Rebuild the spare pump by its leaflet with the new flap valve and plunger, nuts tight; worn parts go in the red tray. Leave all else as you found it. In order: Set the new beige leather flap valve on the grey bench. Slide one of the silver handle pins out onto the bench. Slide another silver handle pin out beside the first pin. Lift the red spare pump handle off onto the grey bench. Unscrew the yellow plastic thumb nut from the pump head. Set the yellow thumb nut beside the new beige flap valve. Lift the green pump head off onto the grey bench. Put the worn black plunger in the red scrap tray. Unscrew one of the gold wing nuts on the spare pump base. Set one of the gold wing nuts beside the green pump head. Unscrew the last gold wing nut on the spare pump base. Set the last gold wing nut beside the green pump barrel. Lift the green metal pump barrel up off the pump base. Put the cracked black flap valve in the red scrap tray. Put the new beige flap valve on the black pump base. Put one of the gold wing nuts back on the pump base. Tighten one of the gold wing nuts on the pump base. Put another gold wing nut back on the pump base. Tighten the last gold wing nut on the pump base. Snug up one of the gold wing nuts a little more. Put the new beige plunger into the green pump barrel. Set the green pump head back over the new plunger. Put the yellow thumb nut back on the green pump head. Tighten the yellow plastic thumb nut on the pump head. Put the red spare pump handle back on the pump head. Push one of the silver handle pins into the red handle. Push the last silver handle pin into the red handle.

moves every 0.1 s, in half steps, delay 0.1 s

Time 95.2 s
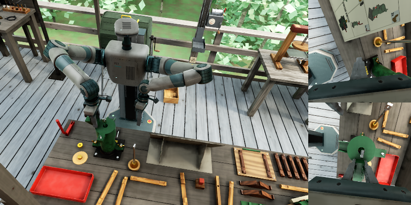C545 R442733427500600500484500401032e386659492 L501763450490594468472466410000e588673478

R497498503500500500490
R497498503500500500490
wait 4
R499478502
R499456502
R500432503
R502420504
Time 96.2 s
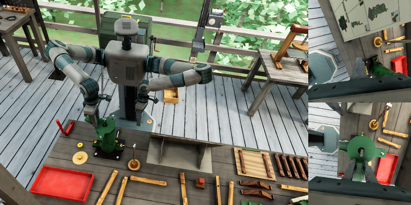C545 R442730427500600501484501401032e387658492 L501763450490594468472466410000e588673478

R500412506
R499412504e521478513
R492418509e517476514
R483432517e501478520
R460454542e461478533
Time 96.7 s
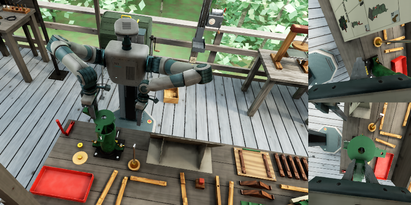C545 R442713428500600501484500401032e391653495 L501763450490594468472466410000e588673478

R437482567e422480547
R422514586e398486557
R423538592e392498557
R434564585e401512547
R444582576e413522536
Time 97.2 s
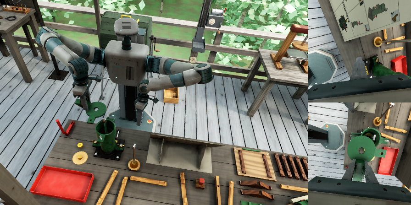C545 R428714442500600499484499401032e375648506 L500762450490594468472466410000e588673478

R455598564e425530525
R461606557e436536513
R465612549e444542504
R468616543e453544496
R473618537e460548492
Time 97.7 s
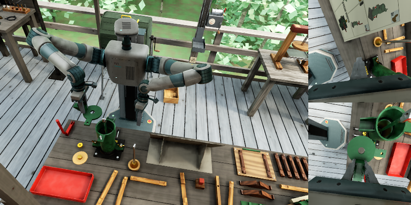C545 R419738455499600500484500401032e358654512 L500762450490594468472466410000e588673478

R475618532e466550484
R478620528e470552479
R476620527e465572473
R478622526e462586470
R480618523e457602470
